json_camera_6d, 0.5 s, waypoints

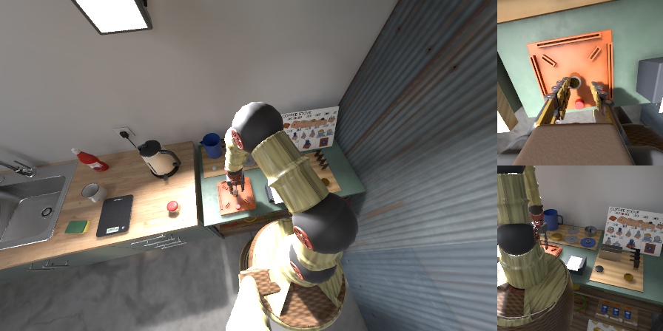R -68 145 994, 0 50 87, 99 -9 5, 46. Base. Camera 1895, 0 -50 -87
{"arm": {"position": [-0.068, 0.145, 0.994], "rotation": [-0.105, -0.863, 0.495, 0.994, -0.090, 0.054], "gripper": 0.046}, "base": [0.000, 0.000, 0.000]}

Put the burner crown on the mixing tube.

{"arm": {"position": [0.119, 0.114, 1.000], "rotation": [-0.145, -0.856, 0.497, 0.989, -0.124, 0.075], "gripper": 0.072}, "base": [0.000, 0.000, 0.000]}
